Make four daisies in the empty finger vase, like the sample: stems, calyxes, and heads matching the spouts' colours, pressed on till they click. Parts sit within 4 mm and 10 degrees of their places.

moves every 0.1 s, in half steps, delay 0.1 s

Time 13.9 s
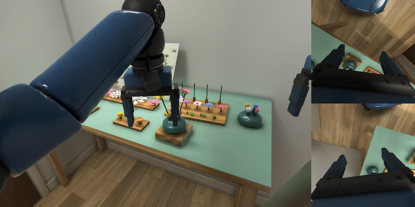C529 R591562343500600500400500505094e563525272 L496562341500600500400500506094e456526276

hold
R489500508 L487500496
R472502519 L464498492502498499500
R453502531 L437498488506494499500
R438502541502498499500 L418498486508490498500
R428502549 L410496484511486499500
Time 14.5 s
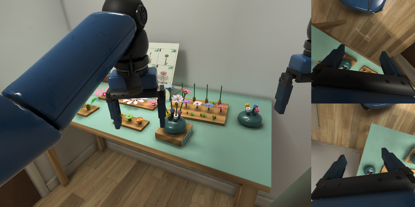C529 R584562349500600500400500505094e562525274 L486561340501600503400501503094e452526271

R425504551501496502500 L408494483512484501500
R428504549 L406492484508484503500
R435504543 L405492487505482502500
R446502535500498500500 L405492487504482503500
R459502526 L406492484502484504500
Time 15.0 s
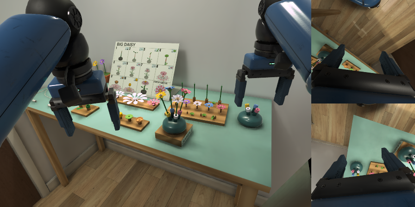C529 R565563362500600500400500503094e560523283 L460560335500599510401502487094e448525255

R476502515 L408492485499486503500
L411492486498488501500
R500498500 L426494487498492501500
L448498491499496503500
L470498495499498503500
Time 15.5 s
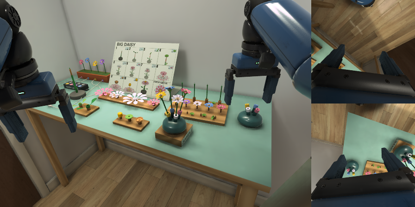C529 R560564364500600500400500502094e559523286 L437558331499599510403501476094e453525251

hold
hold
L500500500
B501501499
B504505497
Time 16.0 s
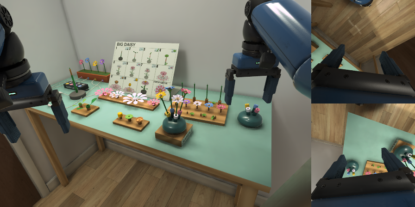C529 R561564364500600500400500502094e559523286 L435558331498599510403500476094e454525252

B509510493
B514515489
B518520486
B522525484
B525529481
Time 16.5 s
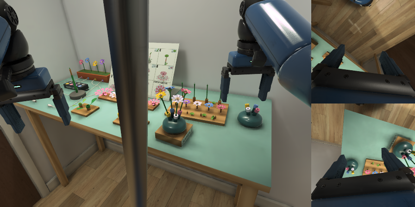C529 R558564369500600501400500506094e554523290 L431557340498599510402500480094e449525259

B529532478
B532534476
B534537474
R499502503498500501500 B536540472
R499500503 B538542470
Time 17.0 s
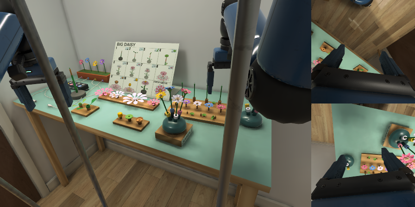C529 R552564382500600500401500515094e541523304 L422557365499599510401500489094e433525282

B540543470
B541544469
B541544469
B540544469
B539543470
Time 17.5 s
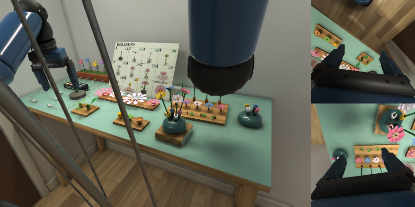C529 R545563400500600500404500527094e526523323 L415558399500599510400500501094e416525314

B538541471
B537540472
B535538473
B532535475
B528531478
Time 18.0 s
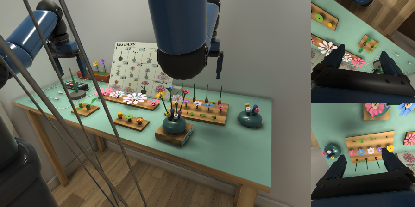C529 R541564417500600500407500537094e514523343 L412558430501599510401500511094e403525346

B525528481
B522524483
B518520486
B513515490
B508510493
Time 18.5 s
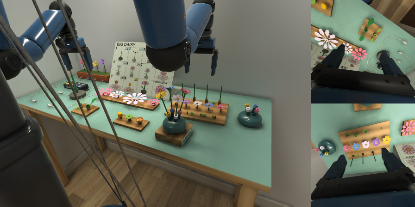C529 R540564428500600500410500543094e507523356 L412558449502600510402500518094e397525367

B504505496
hold
hold
hold
hold
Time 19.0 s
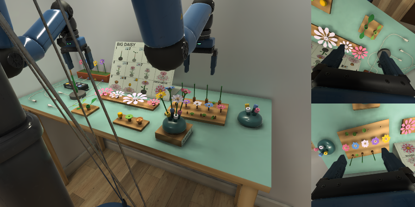C529 R540563428500600500410500544094e506523359 L412558451502599510402500519094e396525371

hold
hold
hold
hold
hold
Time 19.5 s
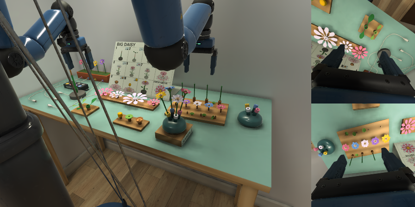C529 R540564429500600500410500544094e506523359 L412558451502599510402500519094e396525371

E501502
E508518
E521545
E533571
E537580
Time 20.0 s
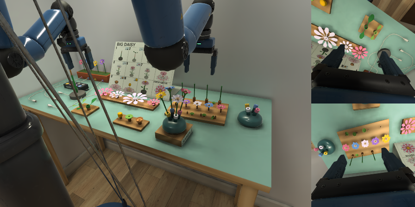C529 R540564429500600500410500544094e506523359 L412558451502599510402500519094e396525371

E530566
hold
hold
hold
hold
